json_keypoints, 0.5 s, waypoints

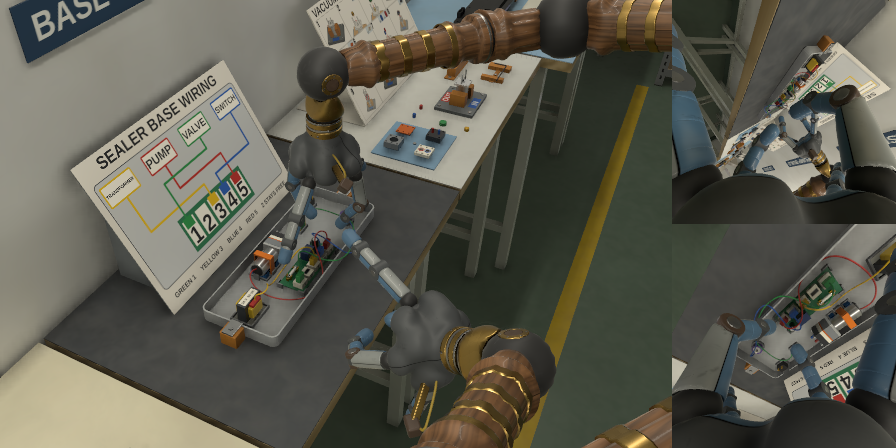R 795 -74 96, 1 0 -100, 100 2 1, 38, tips 0 -29 179, 146 0 158, 0 29 179, -146 0 157. L 593 137 112, 77 -35 -53, 41 91 0, 28, tips 0 24 163, 146 0 157, 0 -23 162, -146 0 158. Base. Camera 321 750 873, 37 -67 -64, -88 -48 -1
{"right": {"points": [794.3, -73.5, 215.5, 766.0, -74.5, 95.4, 823.9, -73.1, 95.7], "thumb": [0.0, -28.9, 179.0], "index": [145.6, 0.3, 157.7], "middle": [-0.1, 28.6, 178.8], "ring": [-145.7, 0.0, 157.4]}, "left": {"points": [499.8, 178.5, 175.6, 602.5, 158.8, 112.1, 583.0, 115.1, 112.2], "thumb": [0.0, 23.9, 162.5], "index": [146.1, -0.2, 157.5], "middle": [0.0, -23.5, 162.4], "ring": [-146.0, -0.1, 157.6]}, "base": [0.0, 0.0, 0.000]}

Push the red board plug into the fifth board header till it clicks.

{"right": {"points": [749.7, -52.1, 307.6, 743.6, -52.5, 184.1, 802.2, -51.0, 195.6], "thumb": [0.0, -29.0, 179.0], "index": [145.6, 0.3, 157.8], "middle": [-0.1, 29.0, 179.2], "ring": [-145.5, 0.0, 157.3]}, "left": {"points": [499.6, 178.4, 175.5, 602.3, 158.8, 112.0, 582.7, 114.8, 112.1], "thumb": [0.0, 24.5, 162.2], "index": [145.9, -0.2, 157.6], "middle": [0.0, -23.6, 162.4], "ring": [-146.0, -0.1, 157.8]}}
